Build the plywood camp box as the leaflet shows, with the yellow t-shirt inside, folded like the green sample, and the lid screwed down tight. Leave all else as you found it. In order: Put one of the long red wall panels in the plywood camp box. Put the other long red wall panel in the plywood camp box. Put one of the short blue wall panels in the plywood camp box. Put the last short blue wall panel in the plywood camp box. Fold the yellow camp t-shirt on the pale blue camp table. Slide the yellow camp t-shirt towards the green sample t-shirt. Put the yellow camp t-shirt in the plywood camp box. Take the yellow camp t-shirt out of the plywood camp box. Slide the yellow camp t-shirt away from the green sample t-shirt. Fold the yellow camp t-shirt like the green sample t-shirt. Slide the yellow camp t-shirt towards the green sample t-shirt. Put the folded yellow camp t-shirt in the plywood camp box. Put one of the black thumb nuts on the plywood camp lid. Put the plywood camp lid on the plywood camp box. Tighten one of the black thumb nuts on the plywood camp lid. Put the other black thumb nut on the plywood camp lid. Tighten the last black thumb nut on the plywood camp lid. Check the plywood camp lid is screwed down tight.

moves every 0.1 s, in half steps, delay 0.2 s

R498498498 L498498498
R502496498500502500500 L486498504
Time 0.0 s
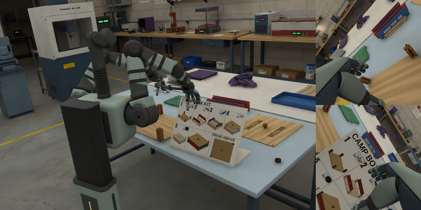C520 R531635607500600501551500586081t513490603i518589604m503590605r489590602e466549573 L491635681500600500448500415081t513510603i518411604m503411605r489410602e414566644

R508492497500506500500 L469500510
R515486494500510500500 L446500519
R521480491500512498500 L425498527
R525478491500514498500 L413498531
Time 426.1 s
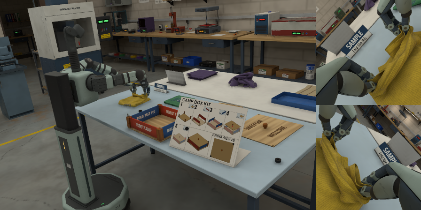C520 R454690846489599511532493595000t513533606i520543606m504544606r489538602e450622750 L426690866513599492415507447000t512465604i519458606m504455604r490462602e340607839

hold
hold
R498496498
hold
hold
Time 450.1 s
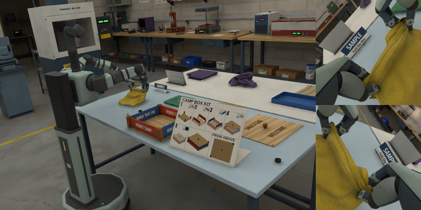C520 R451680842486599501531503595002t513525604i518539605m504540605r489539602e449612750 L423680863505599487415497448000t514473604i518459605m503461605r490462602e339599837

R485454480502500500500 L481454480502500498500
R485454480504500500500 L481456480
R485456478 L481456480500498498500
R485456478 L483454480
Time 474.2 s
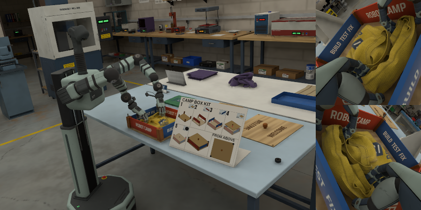C520 R454692702499599517588509452044t513511605i518568605m503567605r489568602e420597663 L483692728483599504466491594044t512489604i518432605m503432605r490432602e449603796

R498498498502498504500 L498498498506500501500
R498498498502498504500 L498498498504500502500
L496498498
hold
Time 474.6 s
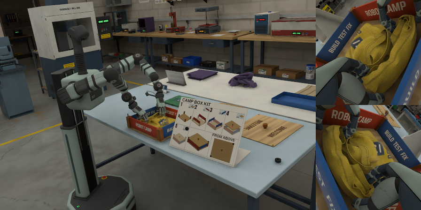C520 R454691703496598519588512453044t513511605i518568605m503567605r489568602e420596661 L483691728482598508466487593044t512489604i518432605m503432605r490432602e450601794

hold
hold
hold
hold
hold
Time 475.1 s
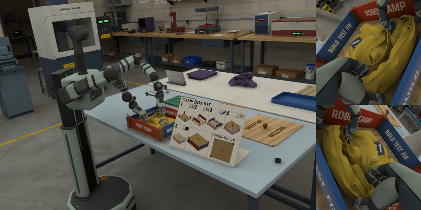C520 R454691703495598519588513454044t513511605i518568605m503567605r489568602e419596661 L483691728482598508466486593044t512489604i518432605m503432605r490432602e450601794

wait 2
R498492498500500502500 L498492500502502500500
R496486500502500504500 L496486500504502502500
R496478500502500504500 L496478498506500501500
R496472500503500506500 L496474498506500501500
R498470500503500506500 L496470498506502501500
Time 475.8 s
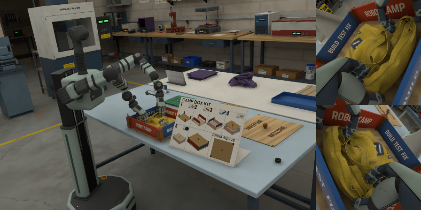C520 R453690703493598520587515454044t513511605i518568605m503567605r489568602e419595660 L482690728481598510467484593044t512489604i518432605m503432606r490432602e450600793

R498470500503498506500 L496470500506502501500
R500470498 L498470498
R500470496 L500470496500500500500
R499472494500502498500e495490491 L501470494498500500500
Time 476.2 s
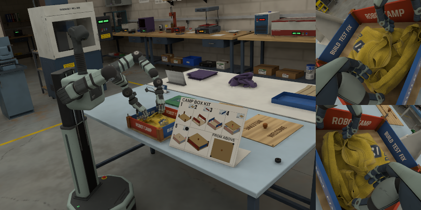C520 R453683703489597522587520455044t513511605i518568605m503567605r489568602e418592658 L482684728481597514468480593044t512489604i518432605m503432606r490432602e449596792

R501472494498502496500 L501470494496500498500
R503472494498500496500 L503472494496500498500
R503472494498500496500 L503470494496500498500
R501470492498502496500 L503470494496498498500
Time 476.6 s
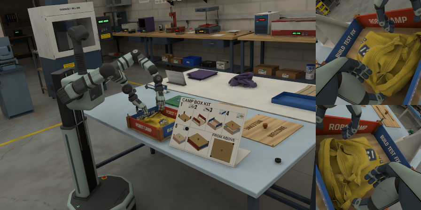C520 R454678702491597521587518454044t513511605i518568605m503567605r489568602e416588656 L483678727481597512468482593044t512489604i518432605m503432606r490432602e448593793

R501470492498502496500 L501470494496498498500
R501472494499500494500 L501470494496500498500
R503472494499500494500 L503472492496500498500
R503470494498500496500 L503472492496500497500
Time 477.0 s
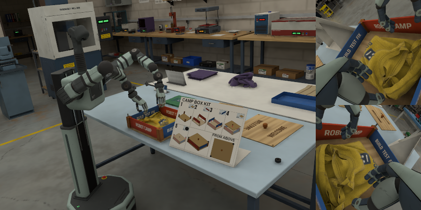C520 R455671701494598519587515453044t513511605i518568605m503567605r489568602e414584656 L484672726482598509467485593044t512489604i518432605m503432606r490432602e446591794

R501472494498500496500 L501472494
R501478494 L502476496498500498500
R499484494498502498500 L502482496
R500492496 L500492498498498500500
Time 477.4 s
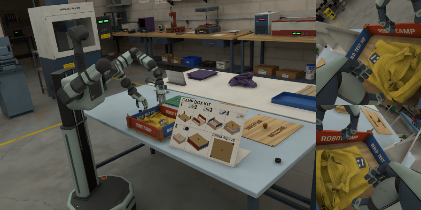C520 R456666700497598518588511453044t513511605i518568605m503567605r489568602e412581655 L485666724483598506467488594044t512489604i518432605m503432606r490432602e445589795

hold
R498498500 L496498498500500500500
L496498498
hold
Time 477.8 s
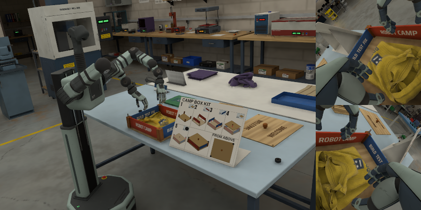C520 R457664699497599517587511452044t513511605i518568605m503567605r489568602e411579655 L486664724483598505466490594044t512489604i518432605m503432606r490432602e445589795

hold
R501502494 L503504494
R509508487500500498500 L509508487
R514514480 L512512480498500500500
R517518476500500498500 L517516476498500498500
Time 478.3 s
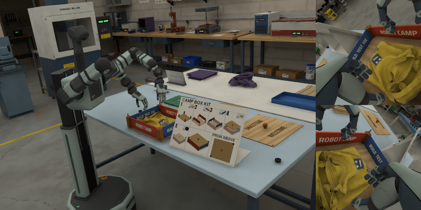C520 R457664699497599517587511452044t513511605i518568605m503567605r489568602e411579655 L486665724483598505467489594044t512489604i518432605m503432606r490432602e445589794

R519518474 L519518474498500498500
R519518474500500498500 L519516474
R519518474500500496500 L519518474498498498500
R519518474 L519518474
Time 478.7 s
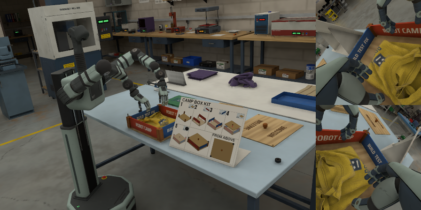C520 R461668694498599517587509452044t513511605i518568605m503567605r489568602e412582652 L490668719484599504467491594044t512489604i518432605m503432606r490432602e448591789

R519518474498500498500e510522483 L517518474498500498500
R519518474498500498500 L517518474e519524474
R519520474 L519518474498500498500
R519520476500500498500 L519520476
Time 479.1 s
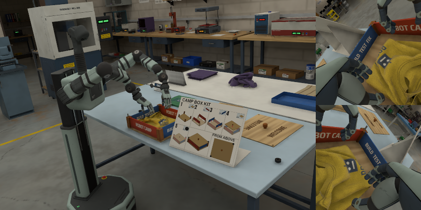C520 R466672689500599516588508452044t513511605i518568605m503567605r489568602e414585649 L494672713484599503466492594044t512489604i518432605m503432606r490432602e452593783

R517520478500500496500 L517522478498500498500
R514526478 L514524478
R512528482 L512528482498498498500
R510530485 L510530485
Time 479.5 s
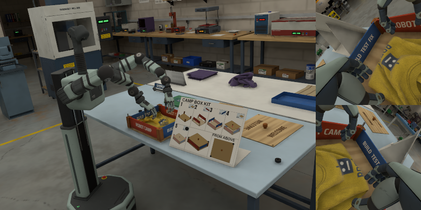C520 R471677684502599515588506452044t513511605i518568605m503567605r489568602e415589646 L499677708485599501466494594044t512489604i518432605m503432606r490432602e455598778

R509534487 L509532487500500500500
R507536489 L507534489
R505536491 L503536492
R503536494 L501538494
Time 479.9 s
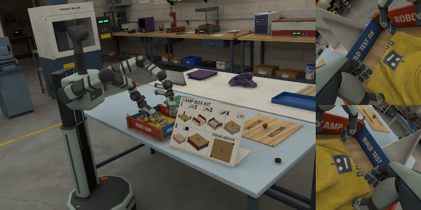C520 R474684680502599515588506452044t513511605i518568605m503567605r489568602e417594645 L502684705485599500465495594044t512489604i518432605m503432606r490432602e458603773

R500536496 L502536496
R498536498 L500534498
R498528498 L498528498
R498522498 L496524500
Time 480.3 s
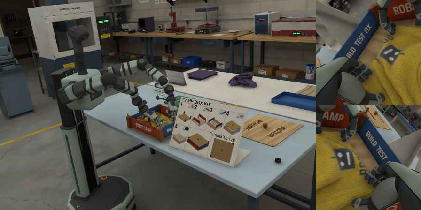C520 R475692679502599515588505452044t513511605i518568605m503567605r489568602e419600645 L503692703485599500466494594044t512489604i518432605m503432606r490432602e459608770

hold
R496512500 Lm500498501
Lr499499501
Rm500502502 Li499500501
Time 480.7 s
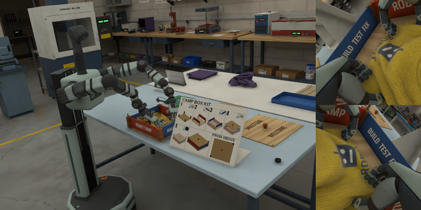C520 R475696678504599515588504452044t513511605i518568605m504567604r489568602e420602646 L503695703486599499466496594043t512489604i518433605m504434604r490432602e460610769

Lt501500500m499497502
Rm499502502 L497516504
Lm499496502
Rm499503502 Li500499500r500499500
L497516504
R498508498 L498512502m500495502
R500506496r501501501 L500508500i500498500
R505506491 L503508496m500495503
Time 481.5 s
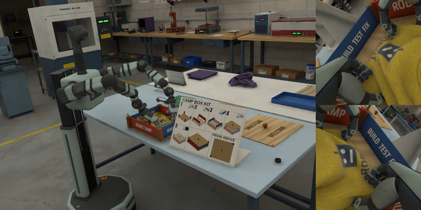C520 R475696679504599514588503452044t513511605i518567605m503567605r489568602e420602646 L504695702486599499466497594043t513489604i518433606m503434604r489432602e460611769

R508506485m500504503 L507508489
R510508481m500506503r500501500 L508508485m499494502
R510508481m500507502 L510508485i500499499
R510508481 L510508485
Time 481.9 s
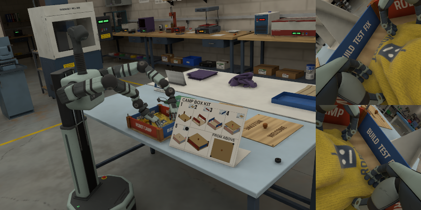C520 R477695677503599515588504452042t513511605i518567605m504564605r490568603e419602645 L505695701486599499466496594044t513489604i518432606m504433606r489431602e460611767

R510508481m499509502r499501500 L510508485t499499500
R510508481m499510502 L510508485m499494501
R510508481 L510508485
R510510481i499501500m499510502r499500499 L510506485i500500501
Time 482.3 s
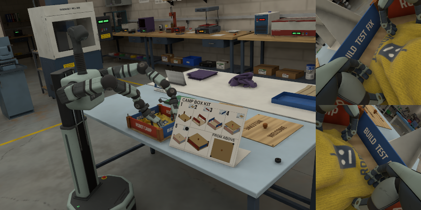C520 R480695674503599515588504452042t513511605i518567605m504565605r490569603e419602643 L508695698486599500466495594045t513489604i518432605m503433606r489431602e460613762

R510510481m499510502 L510506485m499494501
R510510481i499501499m499511501 L510508485i500501501
R510510483 L508506485i500501500
R505510487m499511502r501499500 L505506489
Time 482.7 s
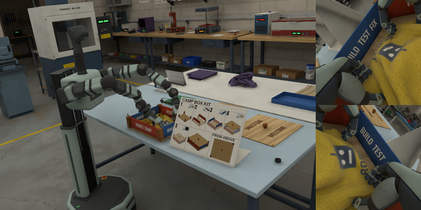C520 R482695671503599515588504452043t513511605i517568605m504566605r489569602e419603642 L511695695486599500466495594045t513489604i518432605m503431606r489431602e461614758

Ri501500500m499511502 Lm500497500
Rr501499501 Lm500498500
Ri501499501m499511502
Lm500499500
Rr500499500 Lm501500500
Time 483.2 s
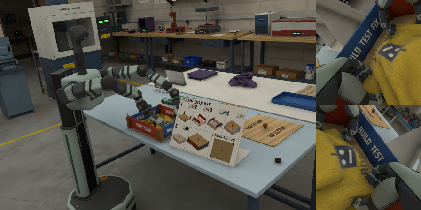C520 R484695669503599515588504452044t513511605i518569605m503567605r490569602e419603642 L512695693485599500466495594046t513489605i518433605m503430606r489431602e460616755

R498508496i500499500
R498506496 Lt499498500m500501500
R498498496i500499500m499511503 L498494500i500499500m500501500
R496484497 L496480500m500501500
R496466497m499508502 L496462502m500502500
R494450499500502502500t500501500i500499500m500503499r500499500e491476491 L494446503r500501500
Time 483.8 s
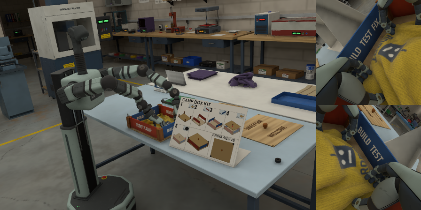C520 R484695669503599515588504452046t513511605i518568605m503572606r490568602e419603641 L512695693485599500466495594045t512489605i518432605m503431605r489431602e460615755

R487444508500502502500t501510499i500495500m501494498r500497500 L489442509t501501500
R482446516t501521496i500489498m501489497 L482448516
R475458525500500502500t500498500i500502500m500501499r500501500 L475458527
R470470532m500502500 L468468534e493474545
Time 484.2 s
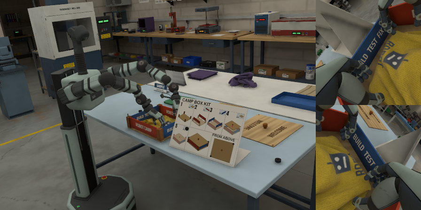C520 R482685670502599515587506452041t513516604i518564605m503574606r490566602e417597640 L511684694485599500465495594044t512488605i518432605m503432605r489432602e460608758

R466474536m500500501 L466474538e492480549
R464476539m500495500 L464478539502500502500
R464478539m500495500 L464478537
R464478537502500502500m500496499 L464476537
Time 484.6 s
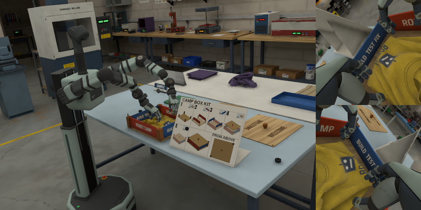C520 R476678677501599515587506451045t513512604i518567605m503573606r490568602e415591642 L505678702485599500465494594044t513489605i518432605m503432605r489432602e458601769

R464478537 L464476537
R464476539m500499500 L464478537
R464476539 L464478537
R466478536 L464478537
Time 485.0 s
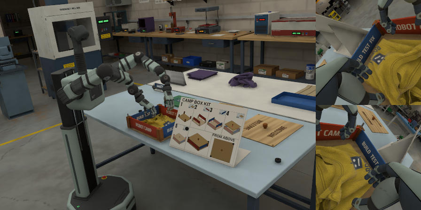C520 R469673685500599516587508452044t513511604i518568605m503568605r490568602e414587646 L497673710485599501465493594044t513489605i518432605m503432605r489432602e454595779

R471484530 L471482530
R480488519 L480486519
R489494507 L489492507
hold
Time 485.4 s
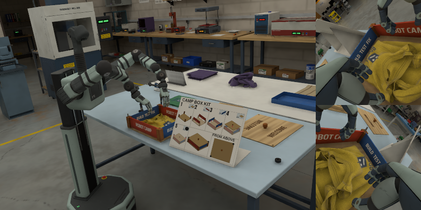C520 R462669693500599516587507452044t513511604i518568605m503568605r490568602e413583652 L491669718485599501465494594044t513489605i518432605m503432605r489432602e449592789

L498498500502500500500
hold
Rt500502500i500498500m500498500r500498500 L496500498t500498500i500502500m500502500r500502500
R498504500t500505500i500495500m500495500r500495500 L498504496t500495500i500505500m500505500r500505500
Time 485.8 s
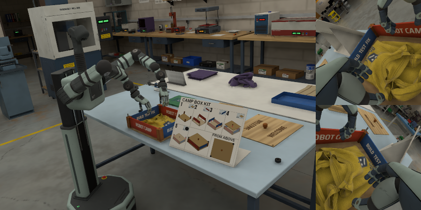C520 R462669693500599516587508451044t513511604i518568605m503568605r490568602e413582652 L490669718485599502465493594044t513489605i518432605m503432605r489432602e449592790

R502510500t500501500i500498500m500498500 L501510494m500505500r500505500
R504518500t500509499i500495499m500497499 L505518489t500499500i500502500m500502500r500504500
R506522499500498500500t500501500i500498500m500498500 L504524485t500492498i500505499m500502499
R506524499t500504500i500497500m500498500 L504526483t500499500i500501500m500502500
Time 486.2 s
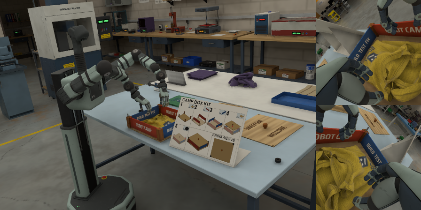C520 R463670693500599516587508451038t513514604i518565605m503565605r490563602e413583653 L491670718485599502465493594036t513485605i518436605m503437605r489437602e449592789

R506524499t501512497i500492499m500495499 L504524485t500496500i500502500
R506526499t500499500i500501500m500499500 L505524487t501489498i500507499m500504499
R506526499i500502500 L502526486t500501500i500501500m500501500
R504526500 L503526488m500499500
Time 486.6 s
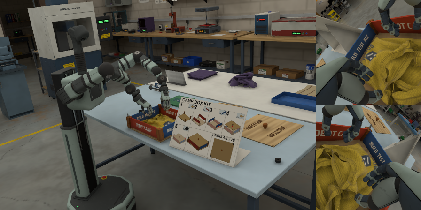C520 R464676693500599516587508452024t513523603i518558605m503561605r490563602e415586654 L492676715484599502465493594030t513481604i518439605m503439605r489438602e452595786

R504526500500500498500m500501500 L503526490500502500500i500496501e512524486
R502526500 L501528492
R500528500e510526499 L500530496500500500500
R498530500 L498528498
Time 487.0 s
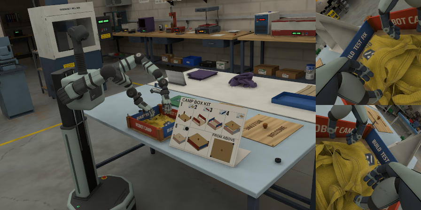C520 R466682694500599516588507452033t513517604i518562605m503562605r490563602e417590655 L494682712484599502466493594031t513482604i518439605m503439605r489438602e454598783

R498528500 L496528500
R498528498 L496528500
R498528498 L496528500
R496522500 L496522500
